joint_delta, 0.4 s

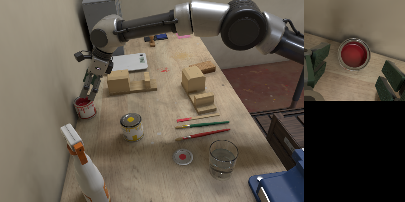R joints 105 58 41 9 51 -19, 4 -924 121, 0 -52 -86, -100 0 0, 88. Camera 746 -722 608, -78 3 -62, 10 99 -9

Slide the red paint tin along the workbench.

R501503516509472492500
